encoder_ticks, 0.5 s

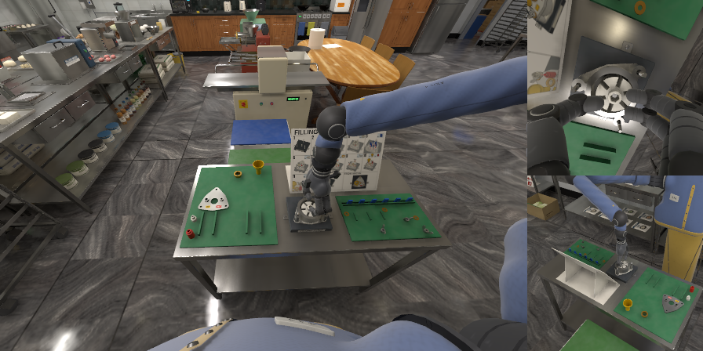R joints 105 43 -118 130 -71 -1 -22, 556 -213 92, -4 -1 -100, -96 -27 5, 31, tips 0 -28 159, 15 25 160, -15 26 161. Torso joints 786. Base. Camera 137 -9 722, 68 -2 -73, -3 -100 0
3241,2540,702,3525,1245,2038,1797,31,0,-28,159,15,25,160,-15,26,161,786,0,0,2048

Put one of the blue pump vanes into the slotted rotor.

3275,2541,713,3538,1229,2075,1811,30,0,-27,159,15,26,160,-15,26,161,787,0,0,2048
